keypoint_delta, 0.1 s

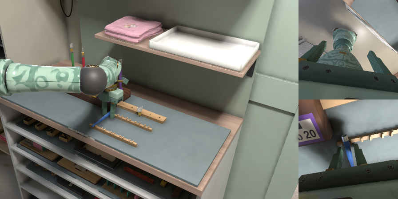R -142 715 1047, -5 100 -8, 86 0 -50, 30. L -672 396 1065, 0 100 0, 99 0 -11, 110. Base. Camera 1609, 2 52 85, 100 -5 0

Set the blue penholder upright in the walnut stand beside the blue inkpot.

R499501500527499485475499515 L500500500 B500500500
